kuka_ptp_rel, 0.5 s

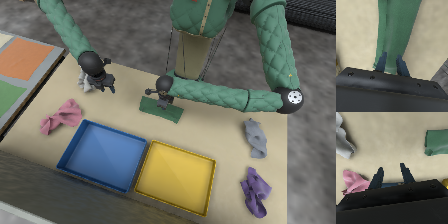R joints 88 62 -98 117 85 -81 44, 677 -323 140, -1 0 -100, -19 98 1, 46. L joints 74 29 -91 114 73 -88 -6, 628 -22 66, -1 0 -100, -100 2 1, 27. Torso joints 719. Base. Camera 988 84 847, -39 -9 -92, -31 95 4

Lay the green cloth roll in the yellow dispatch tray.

R: PTP_REL {A1 -0.09, A2 -3.79, A3 -1.46, A4 2.12, A5 -1.13, A6 0.78, A7 -9.76}
R: GRIP(52.9)
L: PTP_REL {A1 -0.15, A2 1.31, A3 -0.02, A4 1.00, A5 -0.13, A6 0.19, A7 -0.27}
L: GRIP(38.8)
